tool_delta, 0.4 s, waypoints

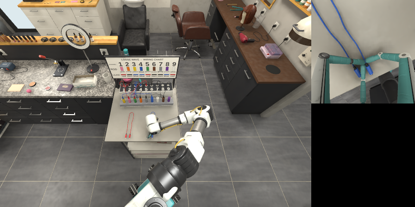R -35 1185 418, 0 100 0, 47 0 -88, 5, tips 0 0 167, 11 8 168, -12 7 167. Base. Head -42 57. Camera 2044, 0 85 53, 100 0 0

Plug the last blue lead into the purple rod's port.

R501501502500500500495t500505496i491494495m508495495 B500500500 E500500
